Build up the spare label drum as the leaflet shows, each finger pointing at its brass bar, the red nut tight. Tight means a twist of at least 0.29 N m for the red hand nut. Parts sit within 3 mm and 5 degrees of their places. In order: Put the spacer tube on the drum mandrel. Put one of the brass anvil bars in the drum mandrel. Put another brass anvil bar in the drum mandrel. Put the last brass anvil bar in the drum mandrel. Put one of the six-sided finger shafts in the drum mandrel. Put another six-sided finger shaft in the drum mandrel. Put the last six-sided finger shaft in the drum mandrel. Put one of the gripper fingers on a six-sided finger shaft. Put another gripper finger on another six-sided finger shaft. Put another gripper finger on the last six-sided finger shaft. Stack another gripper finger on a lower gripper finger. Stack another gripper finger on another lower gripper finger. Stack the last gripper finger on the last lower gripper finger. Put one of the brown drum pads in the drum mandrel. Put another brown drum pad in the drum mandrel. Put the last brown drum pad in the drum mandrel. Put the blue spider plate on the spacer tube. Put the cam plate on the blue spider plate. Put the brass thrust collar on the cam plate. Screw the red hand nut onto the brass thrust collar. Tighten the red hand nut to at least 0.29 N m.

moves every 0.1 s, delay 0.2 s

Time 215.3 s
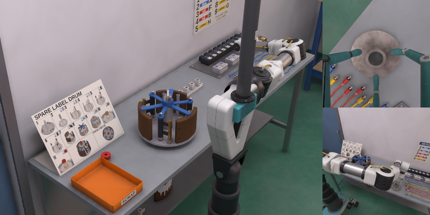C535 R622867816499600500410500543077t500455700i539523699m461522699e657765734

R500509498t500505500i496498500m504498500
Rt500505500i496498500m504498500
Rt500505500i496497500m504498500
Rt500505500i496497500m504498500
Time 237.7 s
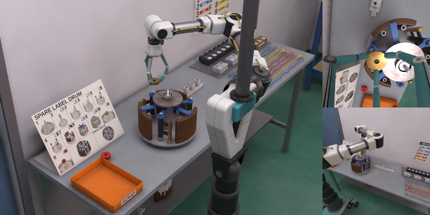C535 R500807739500600500557501418044t500472699i525514699m476514699e591739750

R532496464e525497500
R520506477
R509511488
R502509496
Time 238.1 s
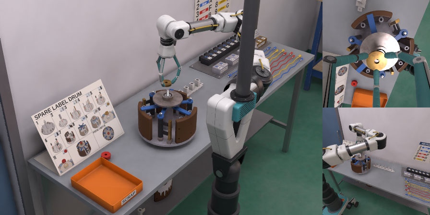C535 R511804727500600500557500418044t500472699i525514699m476514699e599737750

R500505498
hold
Ri477490493m522488493
hold
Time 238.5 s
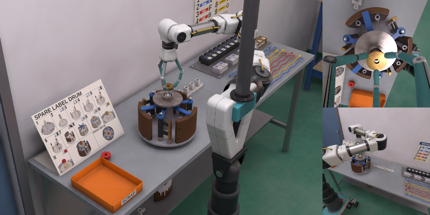C535 R513807725500600500557499418044t500472699i525514699m476514699e600739751

hold
hold
R500499498
R499501499
R499504500
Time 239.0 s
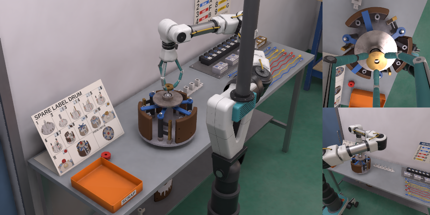C535 R513807725500600499557499418044t500472699i525515699m476514699e600739751

R499505500
R499505499t500515496i478489493m523489493
R499505499
R500506498
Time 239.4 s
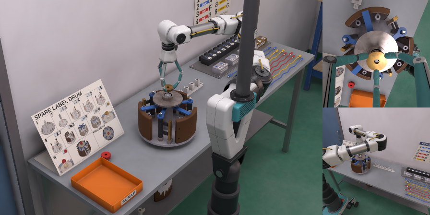C535 R512809726501600499557499418044t500472699i525515699m476514699e600740751

R500506498
R501506498
R500505498
R500505498
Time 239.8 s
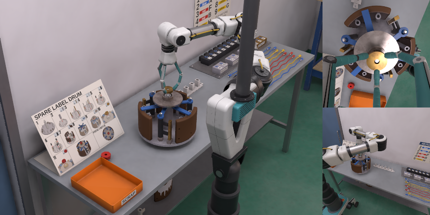C535 R512811726501600499557499418044t500472698i525515699m476515699e600741751

R500505498
R500506498
R500506498t500514497i477491493
R500506498
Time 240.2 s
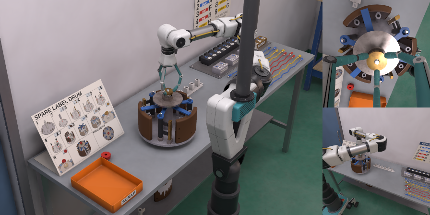C535 R512814726501600500557499418044t500472698i525515699m476515699e600742751

R500506498
R500505498
R500503498
R500501499
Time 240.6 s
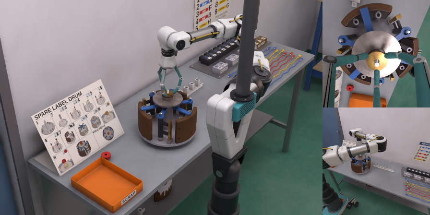C535 R512817726501600499557499418044t500472699i525515699m476515699e600744752

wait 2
Rt500509498i485494496m515492496
R500499498t500502499i497498499m504498499
R500498498t500499500i501500500m499500500
R500497498t500498500i501500500m499501500
R500491498t500498500i501501500m499501500
R500484498t500498500i502501500m498501500
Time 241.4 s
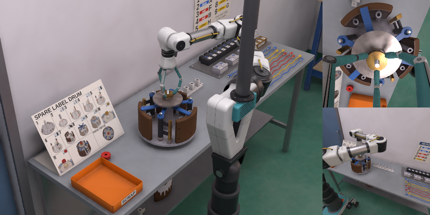C535 R512817726501600499557499418047t500471699i527516699m475516700e599744752

R499474498t500494500i505503500m493503500
R496468495500498500500t500490501i508505500m490504500e498485497
R487472489500494500500i507504500
R475481481500489500500
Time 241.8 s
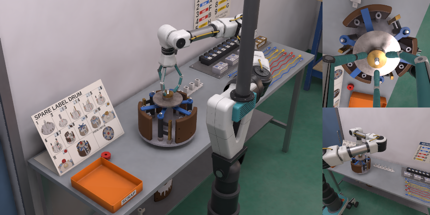C535 R512813726500600500557499418053t500467699i529517699m472518700e600742751

R461497472500483500500
R451510466500478500500t500499500e446500493
R446522462500476500500e439505490
R445529461500475500500e440510488
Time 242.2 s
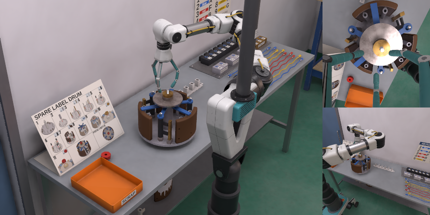C535 R505806721500600500566499425069t500459700i536521699m464521700e591738750

R445534461500475501500e440515485
R446537461500476501500
R447539462500476501500
R449541463500477501500
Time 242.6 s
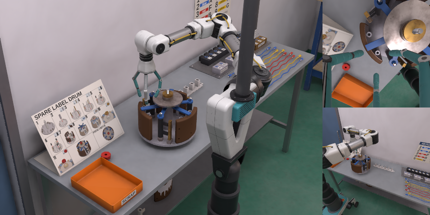C535 R486815708501600499585498447070t500459700i536521699m464521700e568740745

R450543464500477502500
R451544465500478502500e450527470
R452546465500478501500e453526467
R452547466500479501500
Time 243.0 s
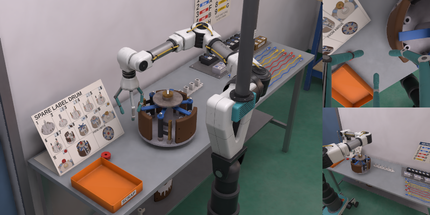C535 R468829695502600499596498473070t500459700i536521699m464521700e548748737

R454550467500479501500
R457552469500481502500
R464551474501484502500
R472547480501487502500
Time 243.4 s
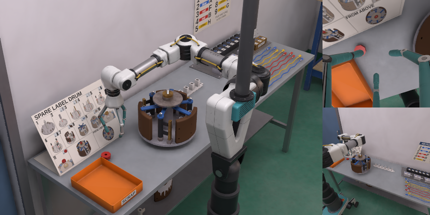C535 R451846684502600499600498499070t500459700i536521699m464521700e531758724

R484538488
R492528494500496501500
R498515498
R500506499
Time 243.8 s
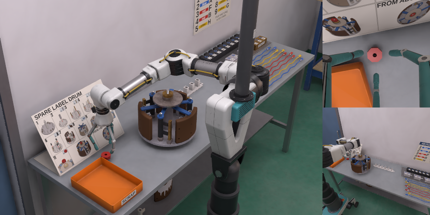C535 R440864676501600500599499516070t500459700i536521699m464521700e521771711

hold
hold
hold
hold
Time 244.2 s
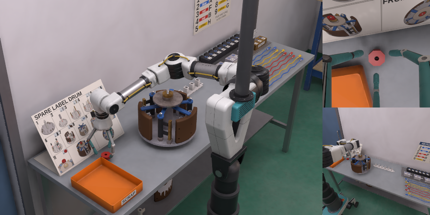C535 R439867676501600500599499517070t500459700i536521699m464521700e522772711

hold
R500500499
Re497498498
hold
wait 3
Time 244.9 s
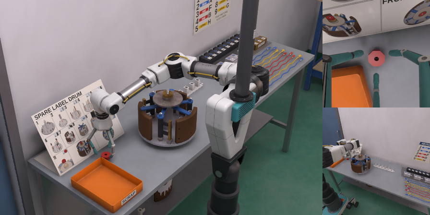C535 R439867676501600500599499517070t500459700i536521699m464521700e521772711

R501505499t500505500i496497500m504497500
R501511499
R501516499t500505500i496497500m504498500
R501516499t500505500i496498500m505498500
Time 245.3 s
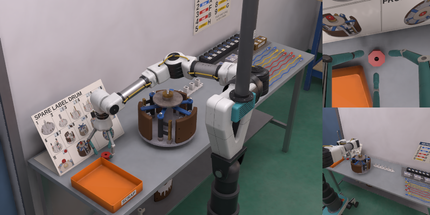C535 R439869676501600500599500517063t500463700i533519699m467519700e521772711

R501511499t500505500i496498500m505498500
Rt500505500i496498500m505497500
R500501499t500505500i496498500m505497500
Rt500505500i496498500m505497500
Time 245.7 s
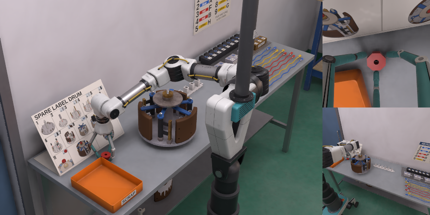C535 R440873676501600500599499517053t500468700i529517699m472517700e521775710

Rt500505500i496498500m505497500
Rt500505500i496498500m505497500
Rt500503499i496498499m504497499
Rt500509497i488493497m512493496
Rt500515495i481489494m520488493
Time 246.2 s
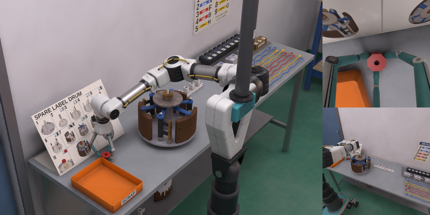C535 R439874676500600500599500517042t500473700i525515700m476514700e521775710

Rt500517495i479488493m522487492
hold
R501498499t500515496
R501491499
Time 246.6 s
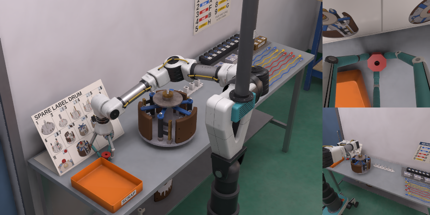C535 R440874676501600500599500517040t500475699i524514699m477514700e521775710

R502483500i479489493
R507471504
R515461508
R525452515e520469530
R534448521
